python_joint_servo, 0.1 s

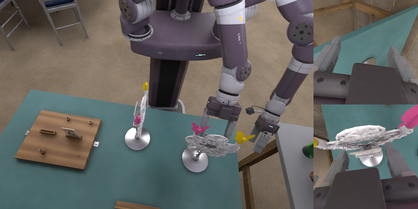R joints -46 39 12 97 -71 33 122, 483 80 268, 58 -15 -80, -25 -97 0, 72. L joints 37 33 71 64 104 36 -71, 452 325 96, 59 -27 -76, 69 -31 65, 92. Torso joints 799. Base. Camera 725 -154 829, -54 7 -84, 2 100 6
right.servo_j([-0.798, 0.682, 0.203, 1.692, -1.239, 0.576, 2.129])
right.gripper.move(0.072)
left.servo_j([0.648, 0.574, 1.234, 1.118, 1.809, 0.631, -1.246])
left.gripper.move(0.092)
torso.move(0.799)
base.move(0.000, 0.000, 0.000)

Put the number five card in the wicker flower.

right.servo_j([-0.824, 0.633, 0.195, 1.731, -1.198, 0.595, 2.105])
